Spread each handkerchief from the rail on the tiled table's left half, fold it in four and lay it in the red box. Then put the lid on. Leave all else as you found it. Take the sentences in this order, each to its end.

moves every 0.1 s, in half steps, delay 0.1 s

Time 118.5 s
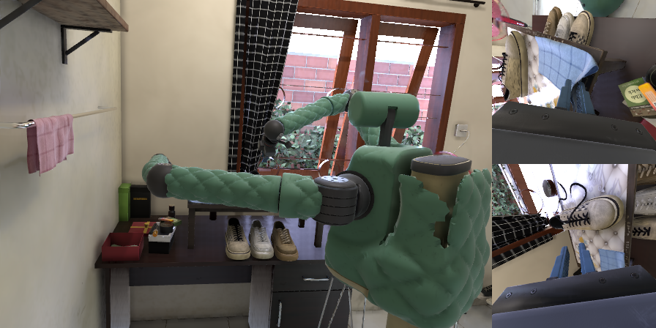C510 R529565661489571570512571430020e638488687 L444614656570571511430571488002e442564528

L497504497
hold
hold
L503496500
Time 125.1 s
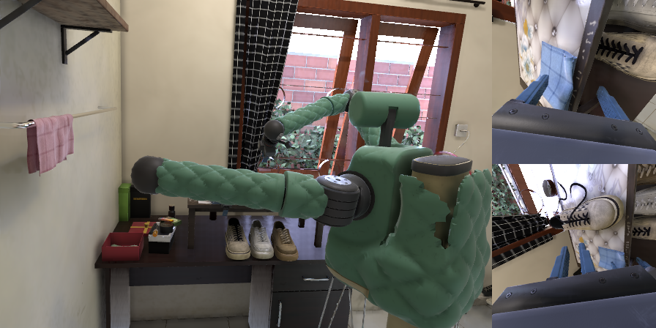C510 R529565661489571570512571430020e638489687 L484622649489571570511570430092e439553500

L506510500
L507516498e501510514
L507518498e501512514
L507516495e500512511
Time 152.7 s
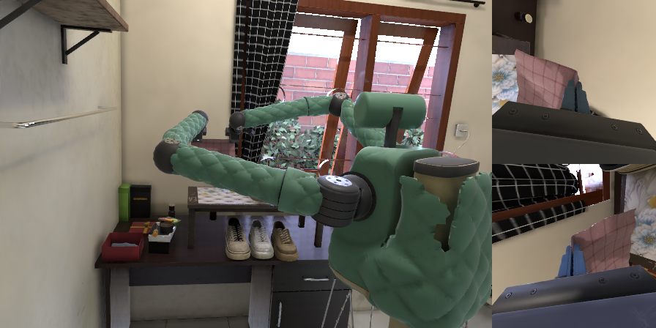C510 R486554714484558580511581443002e620495675 L440554706485558580489419557002e448544537

R493546581481502496500e466572525 L491546584482502499500
R494556568487500499500e466572523 L491556568484500499500
R498566544492500500500e468568520 L495566541490498499500
R500576508494500500500e471562517 L497576506494498500500
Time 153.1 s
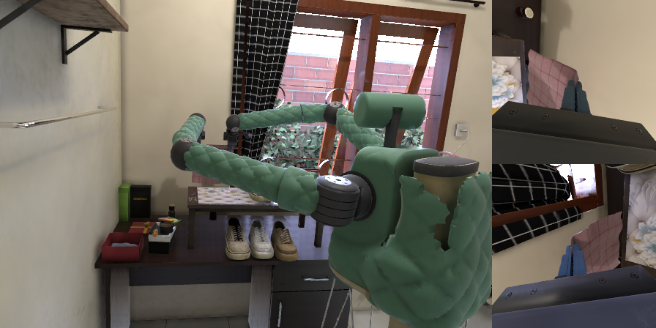C510 R484567732489569571511572432002e616508681 L437567725489569571489428569002e457547560

R506582479e476554514 L503582476
R509580452e478544509 L508578450
R513574436e479536505 L511572432
R517568420e480532504 L514568417
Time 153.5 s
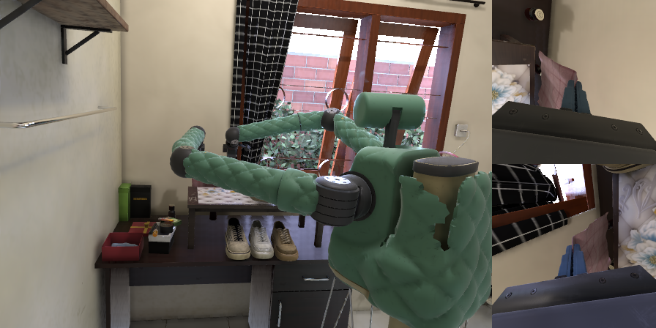C510 R484583729489571570511571430002e615512683 L438583721489570570489429570002e454552555

R518558413e477528501 L515558413
R519552406e476520497 L516552406
R519544403e473518494 L519544400
R520538399e470516491 L519536397
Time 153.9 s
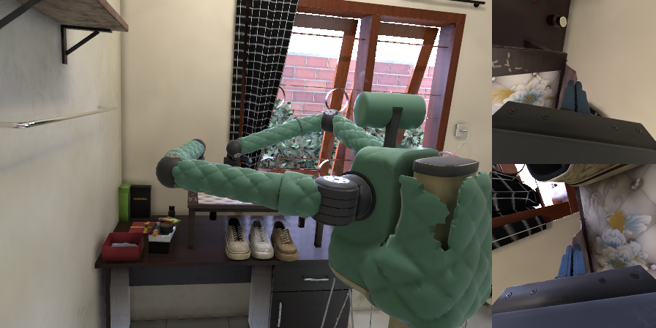C510 R487596711488570570511571431002e614514683 L441597704489570570489429569002e446558537

R521536397e468516490 L517534396
R521534397e466514487 L518534395
R521534397e461518486 L518536395
R520532399e460518485 L517532399
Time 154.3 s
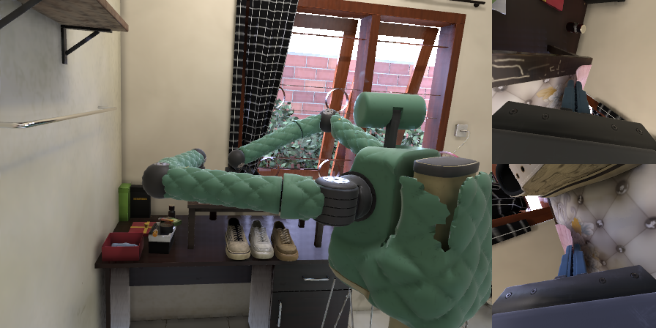C510 R491606687488570570511571431002e608514680 L445606679489570570489429569002e440562512

R520530402e458518483 L517528402
R519524409e458516483 L518522407
R518518416e461516483 L516518414
R516512430e465516484 L514512426
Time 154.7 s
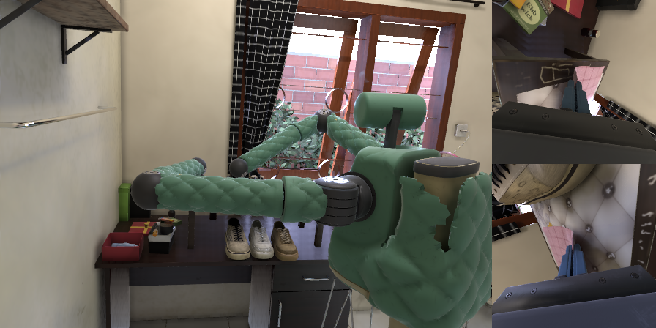C510 R494612667489570570511571430002e602514676 L448612659489570570489429569002e439565493

R513508444e471516487 L512506443
R511506461e476514491 L508502461
R509502478500500500513 L505500477500500500513
R505498491 L504496490
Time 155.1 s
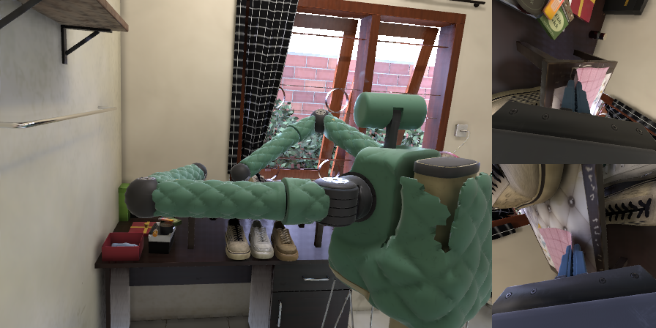C510 R496614657489570570511571430002e599515675 L449614649489570570489429570002e440565486

L504496496
hold
R503496497 L504496496
R502496491 L505494491
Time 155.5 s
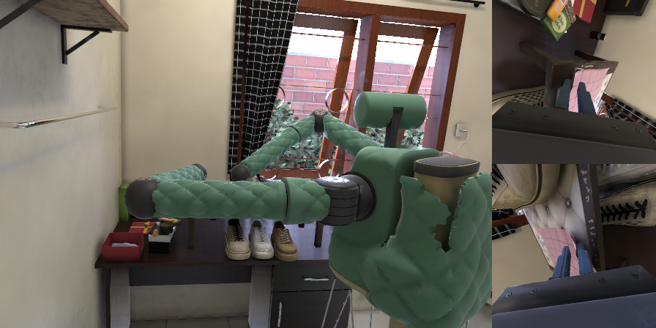C510 R496614656489570570511571430015e599515674 L449614648489570570489429570015e440565484

R505496483 L506494484
R507496471 L506496473
R510498463500500500540 L510498463500500500540
R510500460500500500540 L511498461500500500540
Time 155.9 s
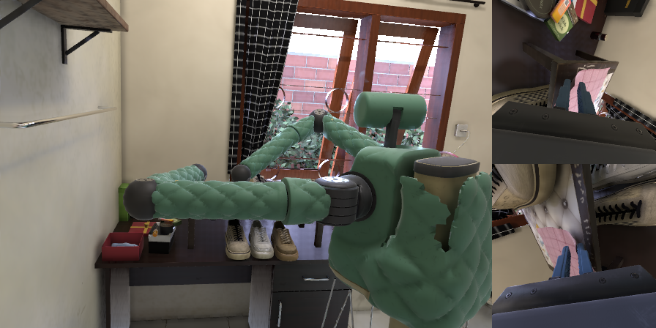C510 R497614652489570570511571430015e597514674 L450614645489570570489429569015e440565481

R508502464500500500540 L508500464499500501540
R506504476500500500540 L507504474499500501540
R505504486500500500525e481510491 L506506484500500500537
R504504493e486508492 L504504493
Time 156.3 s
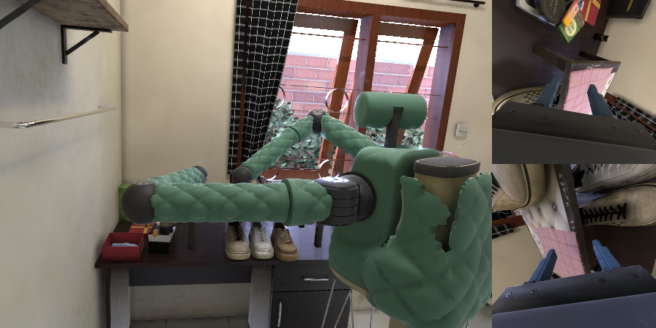C510 R498615645489570570511571430084e594515671 L451615637488571570489429570055e441566474

R504502496 L504500496
L504498498
hold
hold
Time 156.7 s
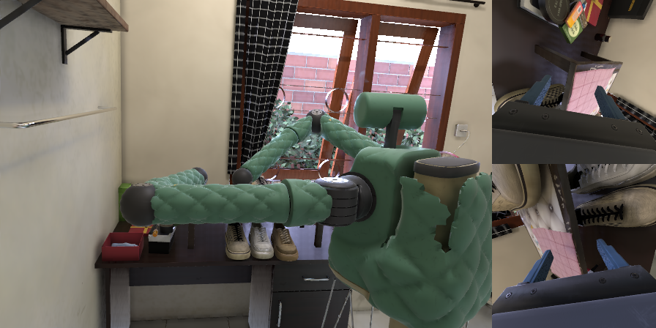C510 R498616644489570570511571431084e594515671 L451616636489570570489429570084e441566473

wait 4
L504496501
R501496501 L503496503
hold
hold
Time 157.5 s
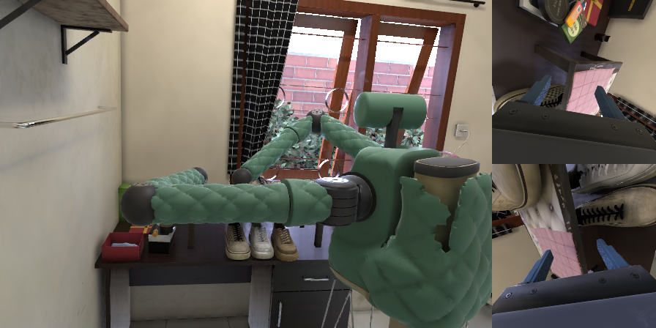C510 R498616644489570570511571431084e594515671 L451616637489570570489429570084e441566474

hold
R504504501 L504504501
R504514504 L506512503
R505526507 L506524505
R505534510 L506534508
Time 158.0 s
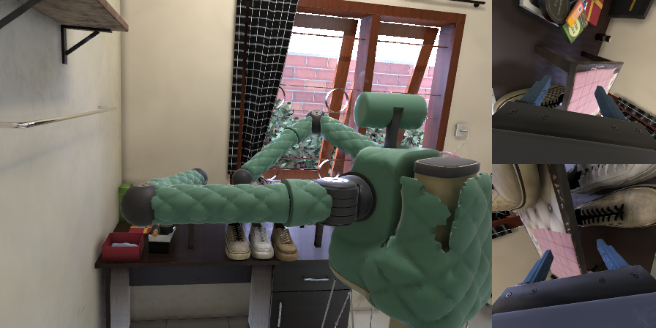C510 R498618645489570570511571431084e593517672 L452618637489570570489429570084e441568475

R505536510 L506536508e498514523
R503534508 L507534507e498512523
R503522503 L506520503
R505512494 L504512496
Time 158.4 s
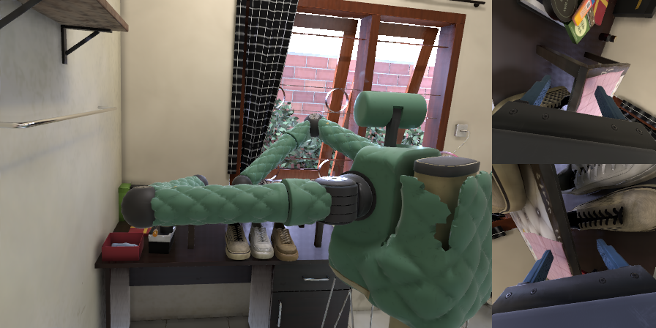C510 R498625647489570570511571431084e592520673 L452625639489570570489429570084e441569477

R505502486 L504500487
R506500479 L508500480
R507500474 L508500477
R506498476 L506498479
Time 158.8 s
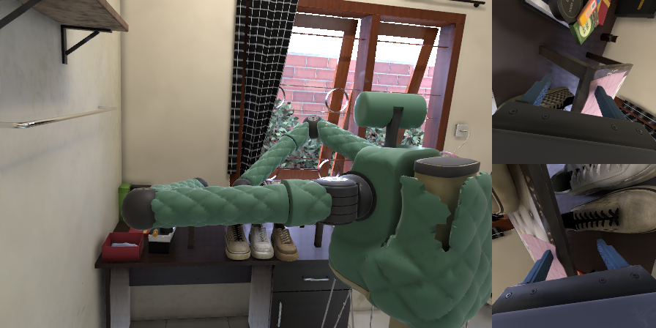C510 R499627645489570570511571431084e591522672 L453627637488570570489429569084e441570474

R504492490e493500493 L502492491
R502486507 L500486508
R498480528 L500478530
R496474543 L498474544
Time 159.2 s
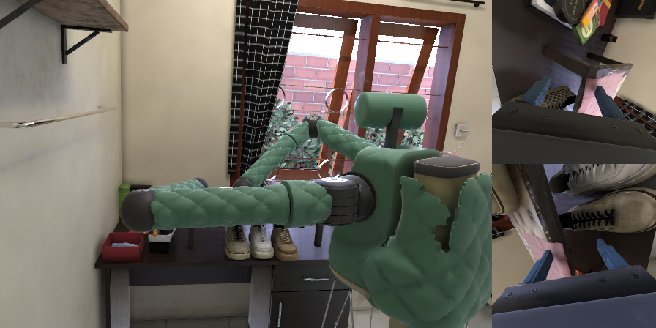C510 R499626643489570570511571431084e590521671 L453626635489570570489429569084e441570473

R496468545 L496470545
R497462541 L497462538e495486547
R498458523 L499456521
R502454507 L502454507
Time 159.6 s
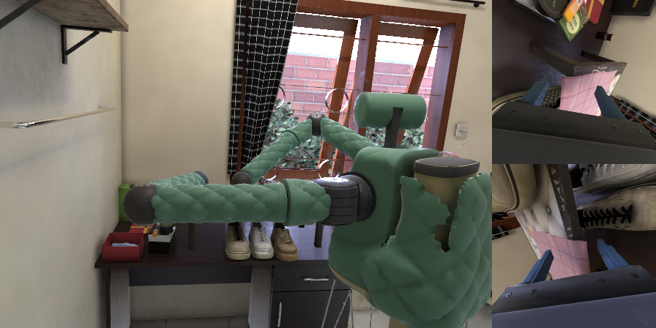C510 R498620652489571570512571430084e596518674 L452620644489571570489429570084e440568481

R503460500e503488497 L501460501
R503470500500500500460e498492496 L503470500500500500460
R503484500500500500460 L503482500500500500460
R501496499500500500460 L504494498500500500460
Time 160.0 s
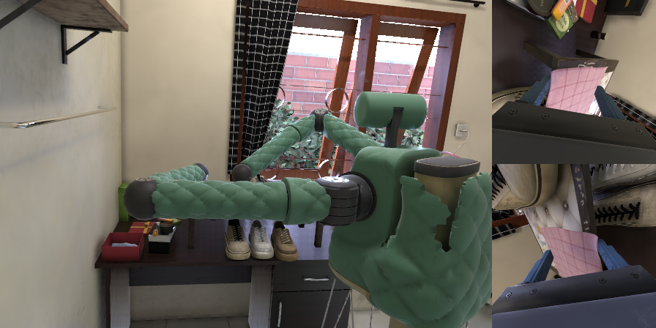C510 R498612653489571570512571430084e598513674 L451612645489570570489429570080e440565482

R503502494500500500460 L504502496500500500460
R504506490500500500460 L504506490500500500460
R505508488500500500460 L504506487500500500460
R505508488500500500467 L505506488500500500465
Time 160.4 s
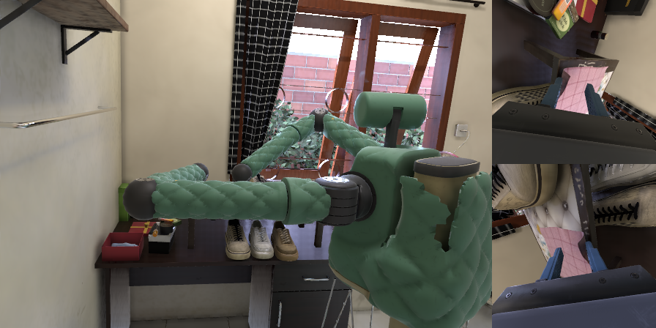C510 R498613652489571570512571430033e598514673 L451613644489571570489429570035e440565481

R505506491 L505506491
R505502494 L505504494
hold
R503498500
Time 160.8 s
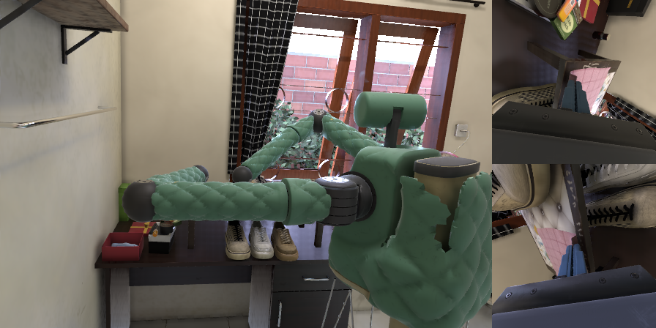C510 R498615650489571570512571430001e597515673 L452615642489571570488429570002e440566479

hold
hold
hold
R505496486 L505496488
R507494471 L507494471
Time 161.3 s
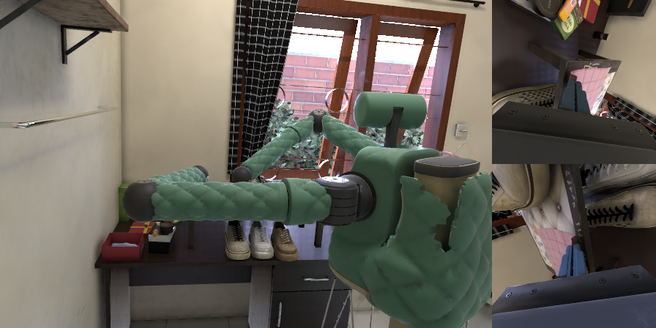C510 R498615650489571570512571430001e596515673 L452615642489571570488429570002e440566479

R511492447e474504481 L511492447
R514488426e465500473 L514488429
R515484413497500500500e463500472 L516484417497500500500
R516480414494502500500 L516478417494500500500
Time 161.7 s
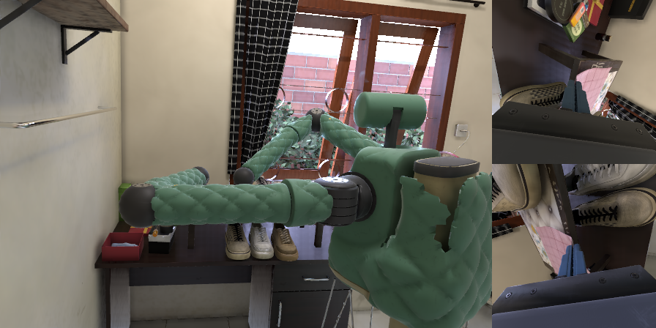C510 R500614637489571570512571430001e593513670 L454614630489571570488429570002e442566469

R512472443487502499500 L512472446486500498500
R508462477479500497500 L508460477479500497500
R502454521467500494500 L502452521467500494500
R496450551457500493500 L496448551457500493500e478456621
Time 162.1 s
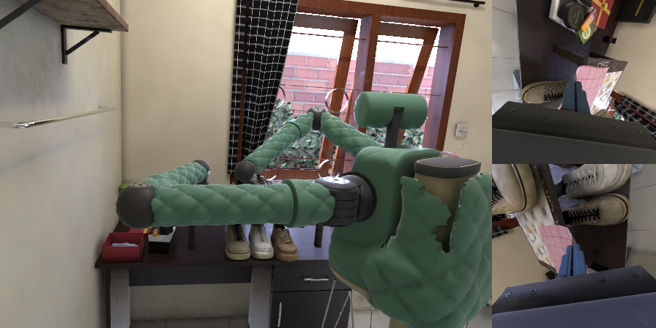C510 R502607627490578562513562423001e593512669 L455608620490578562487437577002e444563461

R493454575452500493500e578540569 L494454574450500492500e479448658
R492464585447500492500e573554568 L492462585447500492500e490448679
R489480588447500492500e559570560 L491478590447500492500
R488498590447500492500e545586552 L491496590446500494500
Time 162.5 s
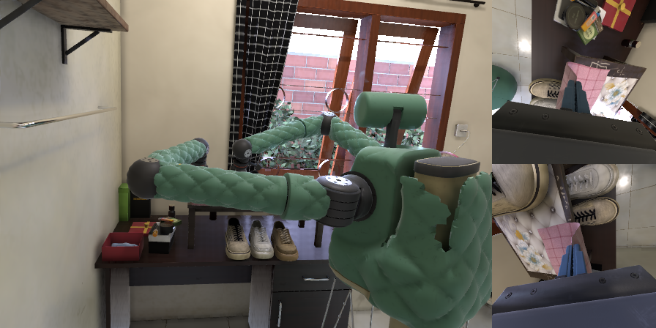C510 R499599646497597525516525404001e613522686 L453600638496597526484474595002e440550499

R489518588449500494500e531594543 L491518587449500494500
R492534588452500493500e521602536 L492532588449500494500
R493548578457500493500e505600524 L492546580456500495500
R493550570462500494500e491590513 L494550571462500494500
